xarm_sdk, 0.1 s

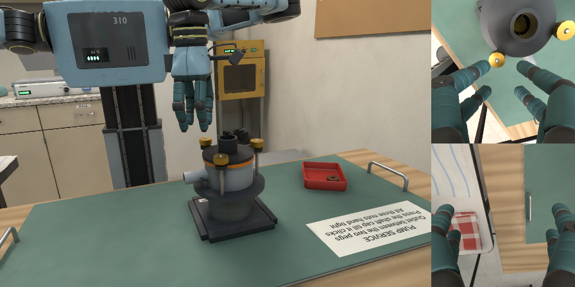R 470 -234 243, 0 0 -100, 0 100 0, 112, tips 19 -66 131, 19 66 131, -19 66 131, -19 -66 131. L 458 192 192, 1 0 -100, 95 -31 1, 30, tips 19 23 131, 19 -23 131, -19 -23 131, -19 23 131. Base. Camera 966 146 322, -93 15 -33, 17 98 -4
right.set_servo_cartesian([470.1, -233.9, 243.0, -180.0, -0.1, -180.0])
right.set_gripper_position(850)
right.move_thumb(18.6, -65.9, 131.2)
right.move_index(18.6, 65.7, 131.2)
right.move_middle(-18.6, 65.7, 131.2)
right.move_ring(-18.6, -65.7, 131.2)
left.set_servo_cartesian([458.2, 192.0, 192.5, 179.5, -0.4, 72.2])
left.set_gripper_position(229)
left.move_thumb(18.6, 23.3, 130.8)
left.move_index(18.6, -22.9, 131.0)
left.move_middle(-18.6, -23.2, 131.4)
left.move_ring(-18.6, 22.8, 131.1)
base.move(0.0, 0.0, 0.0)

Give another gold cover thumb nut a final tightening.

right.set_servo_cartesian([470.5, -234.0, 242.7, -179.9, -0.1, -180.0])
left.set_servo_cartesian([445.9, 189.9, 177.0, 179.9, -0.2, 65.9])
left.set_gripper_position(227)
left.move_thumb(18.9, 23.8, 130.9)
left.move_index(18.6, -23.1, 131.4)
left.move_middle(-18.6, -23.2, 131.3)
left.move_ring(-18.6, 22.9, 131.0)
base.move(0.0, -0.1, 0.0)
